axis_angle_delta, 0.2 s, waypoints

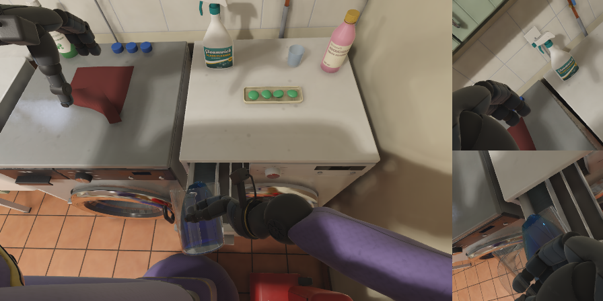R 295 -184 172, -21 95 -24, 51 -10 -86, 3, tips 16 34 105, 26 53 107, 7 53 107. L 455 -37 397, 0 0 -100, -100 0 0, 83, tips 17 11 104, 26 -92 107, 7 -92 107. Camera 198 -274 634, 46 5 -88, 2 -100 -5

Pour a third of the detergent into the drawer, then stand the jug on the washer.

right position: 0.2 0.0 0.1; rotation: -0.22 0.98 0.04 0.5; gripper: 0.0; thumb: 0.2 2.7 -1.5; index: 0.0 -2.1 -1.1; middle: 0.0 -1.2 -0.5
left position: 0.0 0.0 0.0; rotation: -0.66 -0.75 -0.02 0.1
